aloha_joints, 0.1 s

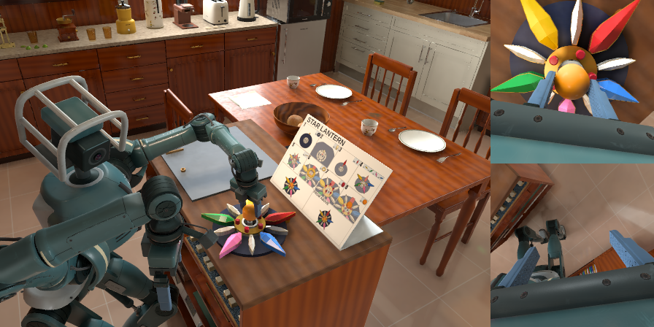R joints 2 133 26 97 -42 105 -157, 330 -349 280, 0 0 -100, 0 -100 0, 110. L joints 106 24 -91 89 -84 100 -65, 495 101 89, 11 13 -98, 78 -63 0, 51. Torso joints 252. Base. Camera 470 -877 911, 0 83 -55, 100 1 2
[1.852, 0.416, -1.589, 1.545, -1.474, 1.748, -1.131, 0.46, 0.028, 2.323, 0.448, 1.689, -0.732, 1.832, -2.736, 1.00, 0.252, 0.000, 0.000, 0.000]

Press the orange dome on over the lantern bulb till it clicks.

[1.822, 0.434, -1.580, 1.539, -1.457, 1.725, -1.147, 0.37, 0.028, 2.323, 0.448, 1.690, -0.732, 1.832, -2.736, 1.00, 0.252, 0.000, 0.000, 0.000]
